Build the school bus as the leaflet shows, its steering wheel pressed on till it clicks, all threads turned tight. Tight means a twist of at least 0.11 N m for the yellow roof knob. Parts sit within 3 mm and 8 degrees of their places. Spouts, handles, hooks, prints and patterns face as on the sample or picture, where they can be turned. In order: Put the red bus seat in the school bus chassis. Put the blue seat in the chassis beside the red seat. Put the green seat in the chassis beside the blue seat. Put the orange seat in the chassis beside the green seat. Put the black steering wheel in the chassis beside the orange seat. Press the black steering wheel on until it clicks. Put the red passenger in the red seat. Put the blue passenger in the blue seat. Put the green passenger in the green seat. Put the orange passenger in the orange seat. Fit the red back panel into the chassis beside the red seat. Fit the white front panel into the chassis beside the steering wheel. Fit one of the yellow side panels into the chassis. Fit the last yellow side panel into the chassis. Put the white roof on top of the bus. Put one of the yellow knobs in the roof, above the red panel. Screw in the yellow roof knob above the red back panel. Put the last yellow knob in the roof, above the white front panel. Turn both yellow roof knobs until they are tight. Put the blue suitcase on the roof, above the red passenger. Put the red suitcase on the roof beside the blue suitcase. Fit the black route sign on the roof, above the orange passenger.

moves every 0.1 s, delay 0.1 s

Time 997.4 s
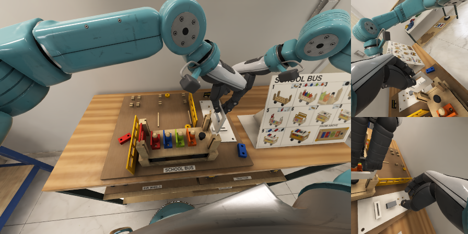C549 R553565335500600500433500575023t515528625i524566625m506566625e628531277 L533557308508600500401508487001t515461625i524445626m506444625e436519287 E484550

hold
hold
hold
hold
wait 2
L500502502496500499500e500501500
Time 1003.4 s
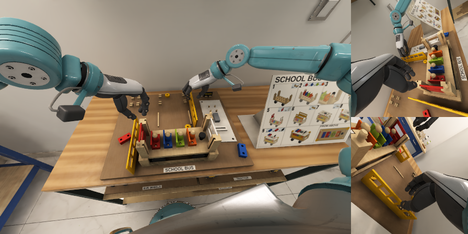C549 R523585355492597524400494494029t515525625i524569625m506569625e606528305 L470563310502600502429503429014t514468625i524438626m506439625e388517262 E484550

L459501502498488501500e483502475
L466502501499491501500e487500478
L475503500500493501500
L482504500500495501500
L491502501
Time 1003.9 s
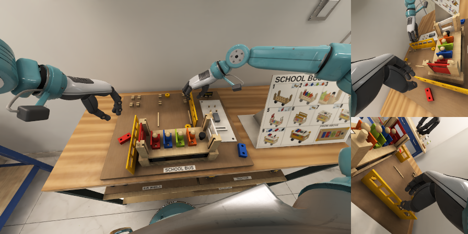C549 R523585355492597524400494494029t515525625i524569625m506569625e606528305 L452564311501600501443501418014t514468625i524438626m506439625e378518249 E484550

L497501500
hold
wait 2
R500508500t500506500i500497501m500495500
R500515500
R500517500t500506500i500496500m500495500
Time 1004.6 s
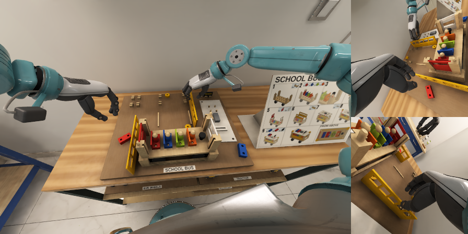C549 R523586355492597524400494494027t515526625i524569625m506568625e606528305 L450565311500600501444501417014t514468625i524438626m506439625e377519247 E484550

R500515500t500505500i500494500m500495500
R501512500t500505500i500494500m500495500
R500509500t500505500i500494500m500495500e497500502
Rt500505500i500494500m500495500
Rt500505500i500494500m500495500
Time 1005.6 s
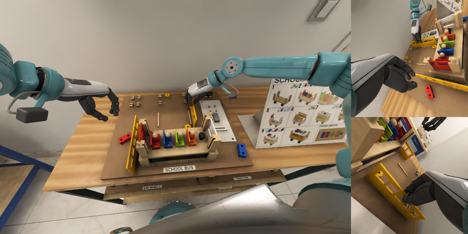C549 R523594355492597524400494494001t515538626i525554627m506555626e605531306 L450565311500600501444501417014t514468625i524438626m506439625e377519248 E484550

Rm500498499
R500500500t501504499
hold
hold
R500496500
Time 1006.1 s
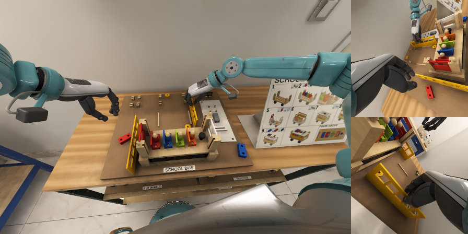C549 R523595355492597524400494494002t515538624i524555625m506556625e605531306 L450565311500600501444501417014t514468625i524438626m506439625e377519248 E484550

R500491500
R500486500
R500482500
R500475499
R498469497500503500500
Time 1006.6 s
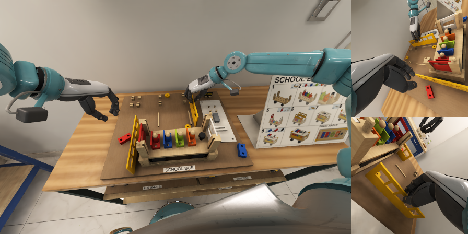C549 R523589355492597524400494494002t515538624i524555625m506556625e606529306 L450565311500600501444501417014t514468625i524438626m506439625e377519248 E484550

R495462492500509500500e504480494
R492458486500515500500e505474490 L500500500
R489459480500522500500e502470490
R487466477499526500500
R486472475499528500500
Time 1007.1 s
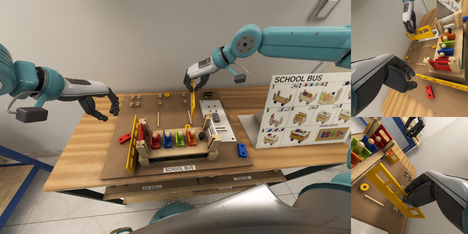C549 R520569349498597525401494515002t515538624i524555625m506556625e608518302 L450565311500600501444501417014t514468625i524438626m506439625e377519248 E484550

R486479474499529500500
R485484475500529501500
R485487476500529501500
R485489476500529501500e465468505
R486492476499530500500e458466504
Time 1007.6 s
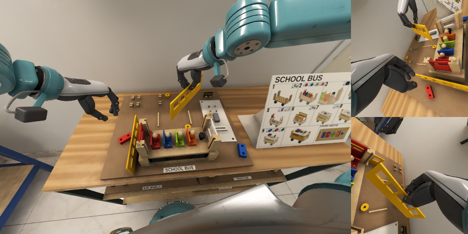C549 R513558336511597523422494562002t515538624i524555625m506556625e599503302 L450565311500600501444501417014t514468625i524438626m506439625e377519248 E484550

R486494476499530500500e452468503
R485496476500529500500e449471501
R486497476500528501500e448475497
R487499477500527501500
R489502481500523500500
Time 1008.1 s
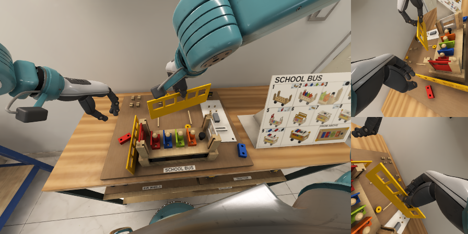C549 R506555323521597515464493593002t515538624i524555625m506556625e574487303 L450565311500600501444501417014t514468625i524438626m506439625e377519248 E484550

R491504486499517500500
R496503493499509500500
R499501498500503500500
hold
hold
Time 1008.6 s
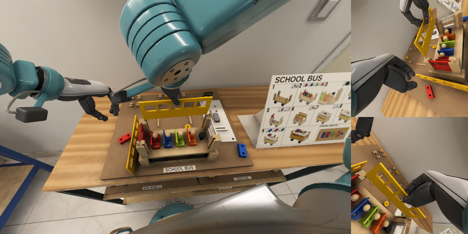C549 R502556317524597509489494599002t515538624i524555625m506556625e560484302 L450565311500600501444501417014t514468625i524438626m506439625e377519248 E484550

hold
hold
hold
R500502501499502500500
R500503501498504500500
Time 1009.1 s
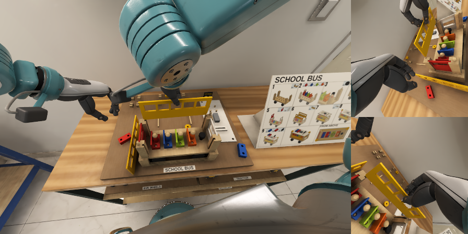C549 R502556317524597509489493599002t515538624i524555625m506556625e560484302 L450565311500600501444501417014t514468625i524438626m506439625e377519248 E484550

R500505501
R500506501
R500506500
R500505500
R501503500
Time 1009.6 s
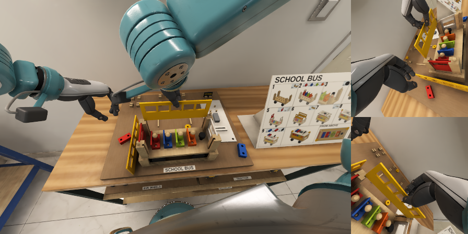C549 R502559317524597506493495600002t515538624i524555625m506556625e559485303 L450565311500600501444501417014t514468625i524438626m506439625e377519248 E484550

R502502500
R501504500500500499500
R499506500500500498500
R498504500
hold
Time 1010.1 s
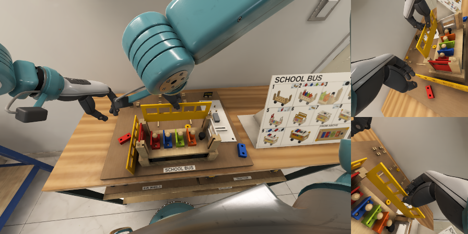C549 R502561317525597506492495600002t515538624i524555625m506556625e558486303 L450565311500600501444501417014t514468625i524438626m506439625e377519248 E484550

hold
hold
hold
R500504499
R499509499500500499500
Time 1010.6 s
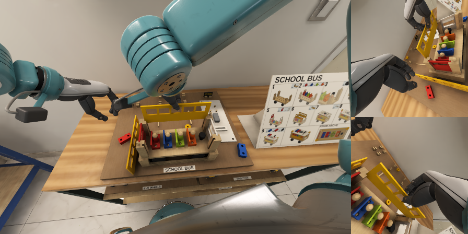C549 R502562317526596507492495600002t515538624i524555625m506556625e557486304 L450565311500600501444501417014t514468625i524438626m506439625e377519248 E484550

R499517499
R500523500e489507505
R500527500
R500526500
R500521500
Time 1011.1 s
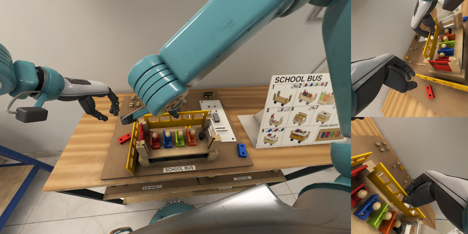C549 R502573317527596507492495600002t515538624i524555625m506556625e552489306 L450565311500600501444501417014t514468625i524438626m506439625e377519248 E484550

R500514500e496513508
R500509500e500513509
R500505500e501510507
Re501506504
hold
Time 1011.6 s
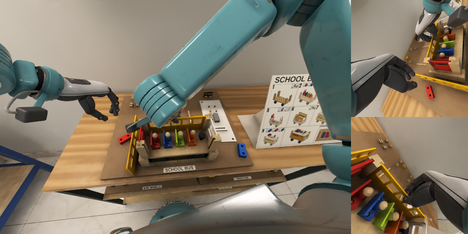C549 R502578317527596507492495600002t515539624i524555625m506556625e550495310 L450565311500600501444501417014t514468625i524438626m506439625e377519248 E484550

hold
hold
hold
Rt500502499i500499500m500499499 L496495504
R500499500t499500500i500499500m500499500 L491491509
Rt500499500i500501500m500501500 L484493517
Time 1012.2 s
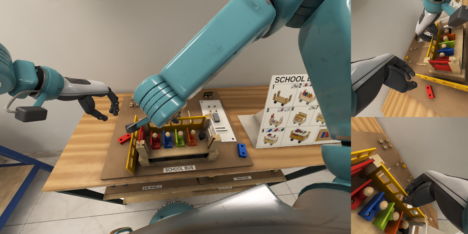C549 R502578317527596507492495600002t515538624i524555625m506556625e550496311 L450564311500600501444501417014t515468625i524438626m506439625e377519248 E484550

Rt500498500i500502500m500502500 L478497522
Rt500498500i500503500m500503500 L476500524
Rt500497500i500503500m500503500 L478503522
Rt500492500i500508500m500508500 L484506516
R500498500t500489500i500510500m500510500 L489508511
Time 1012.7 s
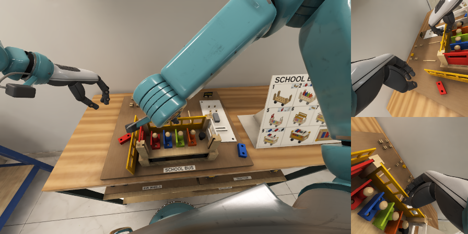C549 R502578317527596507492495600008t515536624i524558626m506559625e551496311 L439563322500600501444501417014t515468625i524438626m506439625e377521248 E484550

R500491500500499500500i500509500
R498484500500497501500 L498502501
R489482497499488502500 L500500500
R480484494498478503500
R474488493497471504500e516498500
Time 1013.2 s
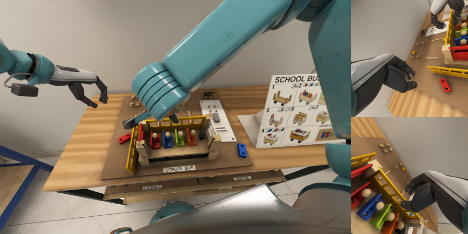C549 R500573316525597508485496599028t515525624i524569626m506569625e554494309 L436565325500600501444501417014t515468625i524438626m506439625e377523249 E484550

R473492493496470504500e516503503
R474495493495470504500e515508505
R474497493494470504500e514511506
R473499494495470503500
R473500494495470502500
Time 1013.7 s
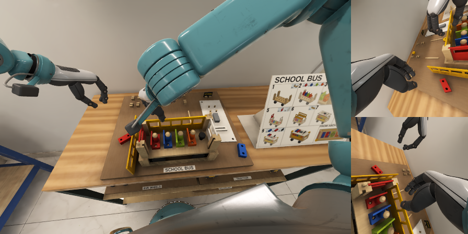C549 R486569313513599511436500577029t515525624i524569626m506569625e561496311 L436565325500600501444501417014t515468625i524438626m506439625e377523249 E484550

R473501494494470502500
R473502494494470501500
R473504494494470500500
R472506494494470500500
R472510494495470499500
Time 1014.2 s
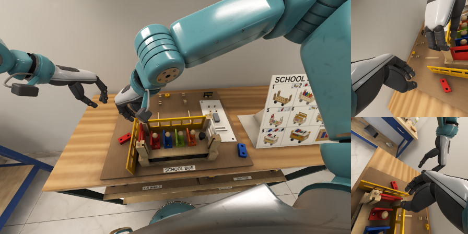C549 R471569309506600505405504532029t515525624i524569626m506569625e561505316 L436565325500600501444501417014t515468625i524438626m506439625e377523249 E484550

R474516495495472499500e475527508
R483524496497481500500
R493531499499491500500
R499529500
R500521500
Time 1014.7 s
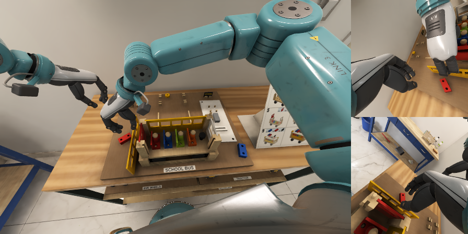C549 R460580307507600500400506492029t515525624i524569626m506569625e551518320 L436565325500600501444501417014t515468625i524438626m506439625e377523249 E484550

R500511500
hold
hold
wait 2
R501500499t500506500i500494500m500495500
R501502498
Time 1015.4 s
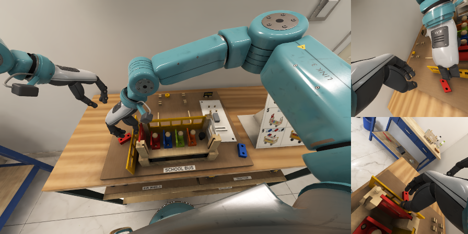C549 R460586307506600500401506492029t515525624i524569626m506569625e551521321 L436565325500600501444501417014t515468625i524438626m506439625e377523249 E484550

R500507499i500494500m500495500
R500511499t500501500i500498500m500499500
R500513500t501504499i499497499m500498499
R500512499t500502500i500498500m500497500e497502500
R500511500t500502499i500498499m500498499
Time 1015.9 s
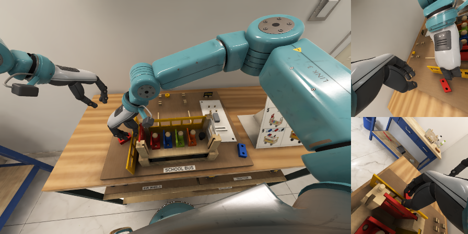C549 R460589307506600500401506492017t515531624i524562625m506563625e550523321 L436565325500600501444501417014t515468625i524438626m506439625e377523249 E484550

R500509500t500502500i500498500
R500508500500500499500t500501500i500499500m500499500
R500505500t500502500i500499500m500499500
hold
R500501500t500499500i500501500m500500501
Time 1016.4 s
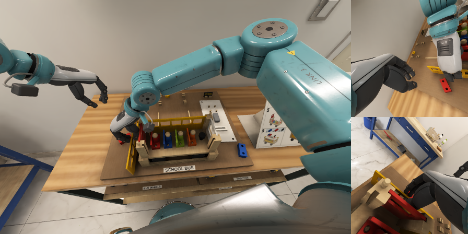C549 R460594306507600500401507492011t515534624i524560625m506561625e549524321 L436565325500600501444501417014t515468625i524438626m506439625e377523249 E484550

hold
R500500500
hold
Rt500504500i500496500m500494499
hold
Ri500495500m500494499
Rt500503500i500495500m500495500
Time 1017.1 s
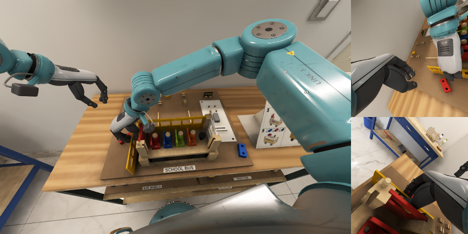C549 R460594306507600500401507492006t515536624i524558625m506557625e549524321 L436565325500600501444501417014t515468625i524438626m506439625e377523249 E484550

Rt500503500i500495500m500498500
Rt500499500i500495500m500501500
Rt500504499i499499499m500499499
Ri499500499
Rt500506498i499499499m500497499
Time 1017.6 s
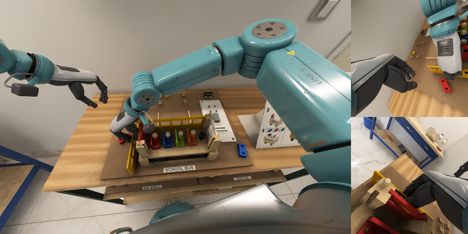C549 R460594307507600500401507492003t515535625i524553626m506554625e549524321 L436565325500600501444501417014t515468625i524438626m506439625e377523249 E484550

hold
Rt501504499
hold
hold
R500490500
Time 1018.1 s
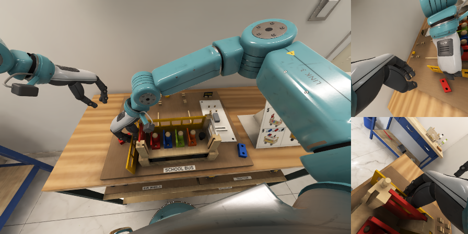C549 R460594307507600500401507492002t515537624i524554626m507554625e549524321 L436565325500600501444501417014t515468625i524438626m506439625e377523249 E484550

R500479500
R500468500
R500462500
R500455500e504477495
R500451500500499500500e504475493
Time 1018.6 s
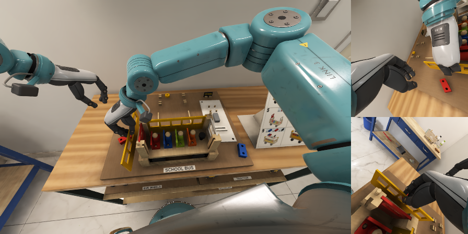C549 R460582307507600500401507492002t515537624i524554626m507554625e551519320 L436565325500600501444501417014t515468625i524438626m506439625e377523249 E484550

R502448499500497500500
R506448498500494500500
R514452496500487501500
R521457494500479501500
R526466493500474501500e513501501
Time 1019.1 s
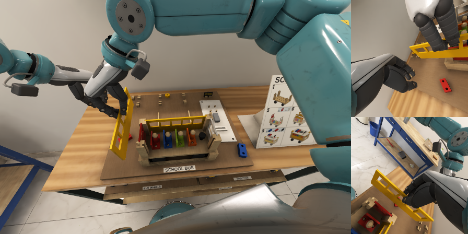C549 R463555306506600501402506482002t515537624i524554626m507554625e555509318 L436565325500600501444501417014t515468625i524438626m506439625e377523249 E484550

R528475492499472501500
R529482492499471501500
R529487492499471501500
R528492492499471500500
R528495492498471500500e503509503
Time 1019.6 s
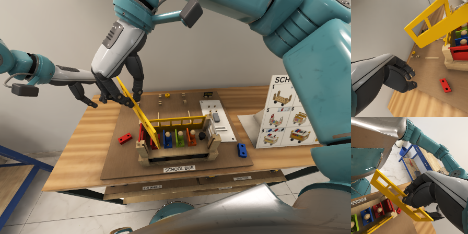C549 R478542301502600503423503437002t515537624i524554626m507554625e561513319 L436565325500600501444501417014t515468625i524438626m506439625e377523249 E484550

R528498492498471500500e503507502
R528500493498471500500
R528504492499471500500
R528508492499471500500
R528513492498471499500
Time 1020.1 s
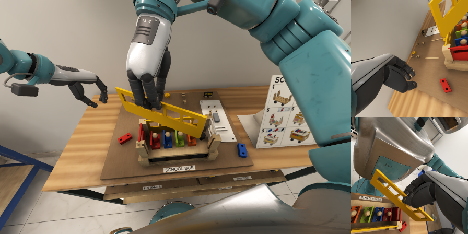C549 R492540297499600501466501406002t515537624i524554626m507554625e563518320 L436565325500600501444501417014t515468625i524438626m506439625e377523249 E484550

R526518493498473499500e502516503
R520524495499479499500e504514502
R513527496499487499500
R506524498500494499500
R501518500500498500500
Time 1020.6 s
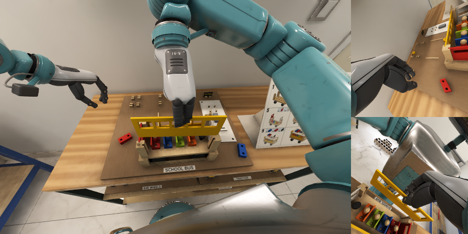C549 R504551294500600498507498400002t515537624i524554626m507554625e564527322 L436565325500600501444501417014t515468625i524438626m506439625e377523249 E484550

R500510500t499504499
hold
hold
hold
hold
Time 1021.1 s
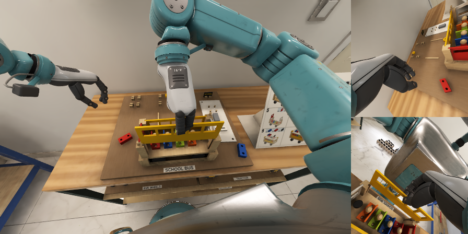C549 R505556293500600498509498400002t515537624i524554626m507554625e565530322 L436565325500600501444501417014t515468625i524438626m506439625e377523249 E484550

hold
hold
R500501500501499501500
R500504499501498502500
R501506499501499502500
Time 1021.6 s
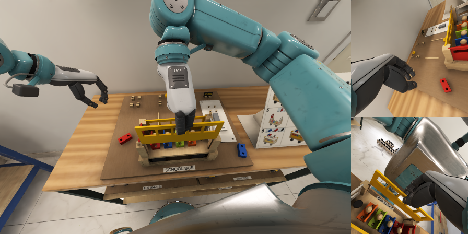C549 R505556293499600499509499400002t515537624i524554626m507554625e565530322 L436565325500600501444501417014t515468625i524438626m506439625e377523249 E484550

R501506500
R500505501
R500505500
R501504500
hold
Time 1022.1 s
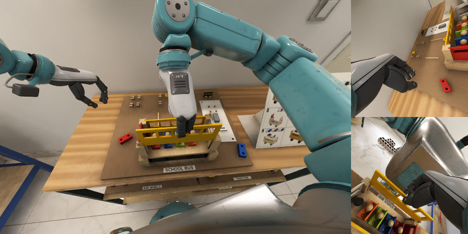C549 R505559293498600500510500401002t515537624i524554626m507554625e566532322 L436565325500600501444501417014t515468625i524438626m506439625e377523249 E484550

R500504500500500499500
R499506500
R499504500500500499500
hold
hold
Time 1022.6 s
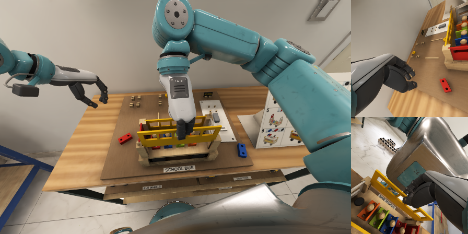C549 R505561293499600500510500401002t515537624i524554626m507554625e566533322 L436565325500600501444501417014t515468625i524438626m506439625e377523249 E484550

hold
Rt501504499
hold
hold
R499505499
R499510499
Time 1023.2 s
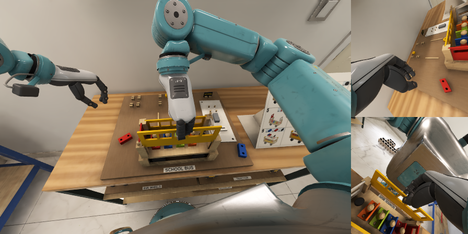C549 R505561293499600500510500401002t515537624i524554626m507554625e566533322 L436565325500600501444501417014t515468625i524438626m506439625e377523249 E484550

R500517499
R500523500e502509500
R500527500
R500526500501500500500
R500521500
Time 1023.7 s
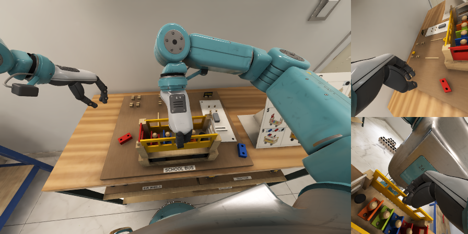C549 R505572293499600500510500401002t515537624i524554626m507554625e567537322 L436565325500600501444501417014t515468625i524438626m506439625e377523249 E484550

R500514500
R500508500
R500504500
R500502500
hold
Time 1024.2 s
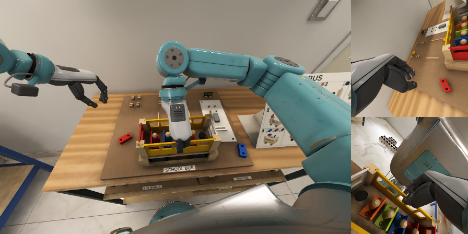C549 R505578293499600500510501401002t515537624i524554626m507554625e567541322 L436565325500600501444501417014t515468625i524438626m506439625e377523249 E484550

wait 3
Re500492500
Re502480500
Re502472500
Re502469499
Re500470498 L500500500
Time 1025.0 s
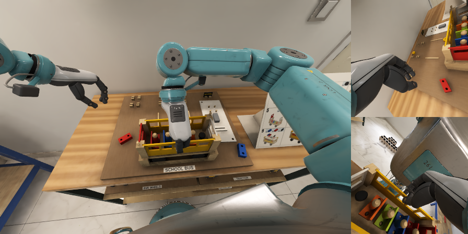C549 R505578293499600501510501401002t515537624i524554626m507554625e568535322 L436565325500600501444501417014t515468625i524438626m506439625e377523249 E484550

Re499472497
hold
hold
hold
Rt500503499i500499500
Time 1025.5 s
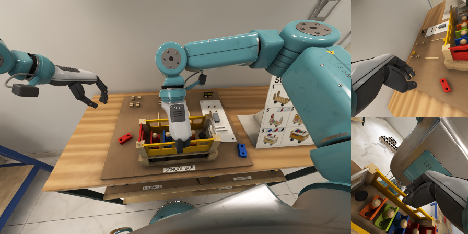C549 R505578293499600501510501401002t515537624i524554626m507554625e568524321 L436565325500600501444501417014t515468625i524438626m506439625e377523249 E484550

R500499500t500501500m500499500
Rt500499500i500501500m500501500
Rt500499500i500502500m500502500
Rt500498500i500503500m500502500
Rt500497500i500503500m500503500
Rt500494500i500507500m500507500
R500498500t500489500i500512500m500512500
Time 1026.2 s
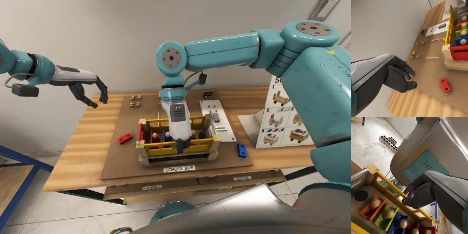C549 R505578293499600501510501401008t515534625i524557626m507557625e568524321 L436565325500600501444501417014t515468625i524438626m506439625e377523249 E484550

R500491500t500485500i500516500m500516500
R501484502500502499500t500483500i500518500m500518500
R506479506500511499500t500482500i500518500m500518500e515486495
R511477512499521498500t500482500i500518500m500518500e528485492
R514481515499527498500t500489500
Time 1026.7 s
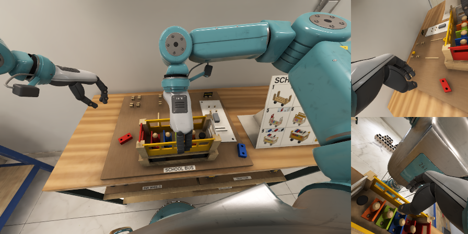C549 R506571295500600501499501400055t515511625i524582626m507582625e571521320 L436566325500600501444501417014t515468625i524438626m506439625e377523249 E484550

R515487517499530498500
R515491517499530498500
R516493517499530498500
R516495517499530498500e533498483
R515497517499530498500e532499483
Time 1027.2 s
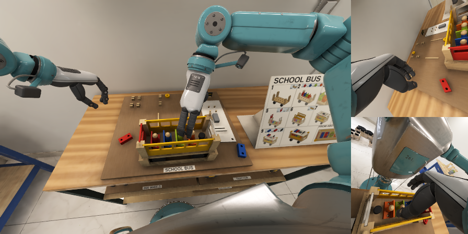C549 R515565304504600497447500415073t515503625i524591626m507591625e590520314 L436566325500600501444501417014t515468625i524438626m506439625e377523249 E484550

R515498517498530498500e531501482
R515498517498530499500e530503481
R516499517498530499500e529504480
R516501517498530499500e526504480
R516502518498530499500
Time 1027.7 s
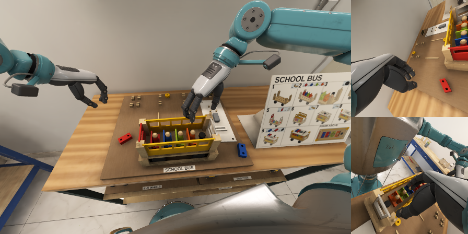C549 R523564312503600492410499456073t515503625i524591626m507591625e606519304 L436565325500600501444501417014t515468625i524438626m506439625e377523249 E484550

R516503517498530500500
R516504517498530500500
R516504517498530500500
R516505517498530500500
R516506516498530500500
